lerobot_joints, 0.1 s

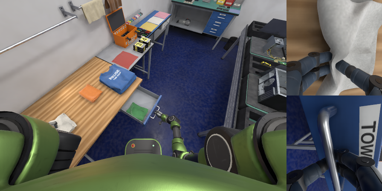R joints 12 -12 72 37 -50 -82, 444 -125 723, 63 71 -31, 21 23 95, 0, tips 0 -5 141, 12 -5 142, -12 -3 143. L joints 81 29 61 47 -110 70, 254 713 877, 15 -8 -99, 79 -59 17, 4, tips 0 10 141, 12 -11 144, -12 -11 144. Torso joints 692. Base. Head 0 60. Camera 99 3 1681, 50 0 -87, 0 -100 0
{"right_j1.pos": 11.7, "right_j2.pos": -11.6, "right_j3.pos": 72.3, "right_j4.pos": 37.2, "right_j5.pos": -49.9, "right_j6.pos": -82.0, "right_grip.pos": 0, "right_thumb_x.pos": 0.0, "right_thumb_y.pos": -4.8, "right_thumb_z.pos": 141.3, "right_index_x.pos": 11.5, "right_index_y.pos": -4.7, "right_index_z.pos": 142.2, "right_middle_x.pos": -11.5, "right_middle_y.pos": -3.2, "right_middle_z.pos": 143.1, "left_j1.pos": 81.4, "left_j2.pos": 28.9, "left_j3.pos": 61.0, "left_j4.pos": 46.6, "left_j5.pos": -109.9, "left_j6.pos": 70.4, "left_grip.pos": 3, "left_thumb_x.pos": 0.0, "left_thumb_y.pos": 9.8, "left_thumb_z.pos": 141.0, "left_index_x.pos": 11.5, "left_index_y.pos": -11.4, "left_index_z.pos": 144.3, "left_middle_x.pos": -11.5, "left_middle_y.pos": -10.9, "left_middle_z.pos": 143.8, "t1.pos": 692.4, "forward.pos": 0.0, "left.pos": 0.0, "turn_left.pos": 0.0, "pan.pos": -0.1, "tilt.pos": 60.1}

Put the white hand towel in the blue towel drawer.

{"right_j1.pos": 11.8, "right_j2.pos": -11.8, "right_j3.pos": 72.6, "right_j4.pos": 37.0, "right_j5.pos": -50.1, "right_j6.pos": -81.8, "right_grip.pos": 0, "right_thumb_x.pos": 0.0, "right_thumb_y.pos": 18.6, "right_thumb_z.pos": 125.3, "right_index_x.pos": 11.5, "right_index_y.pos": -21.0, "right_index_z.pos": 131.6, "right_middle_x.pos": -11.5, "right_middle_y.pos": -20.4, "right_middle_z.pos": 131.4, "left_j1.pos": 80.6, "left_j2.pos": 26.2, "left_j3.pos": 70.5, "left_j4.pos": 51.0, "left_j5.pos": -112.7, "left_j6.pos": 76.3, "left_grip.pos": 0, "left_thumb_x.pos": 0.0, "left_thumb_y.pos": -13.8, "left_thumb_z.pos": 127.4, "left_index_x.pos": 11.5, "left_index_y.pos": 9.5, "left_index_z.pos": 134.3, "left_middle_x.pos": -11.5, "left_middle_y.pos": 8.7, "left_middle_z.pos": 134.6, "t1.pos": 692.6, "forward.pos": 0.0, "left.pos": 0.0, "turn_left.pos": 0.0, "pan.pos": 0.0, "tilt.pos": 60.1}
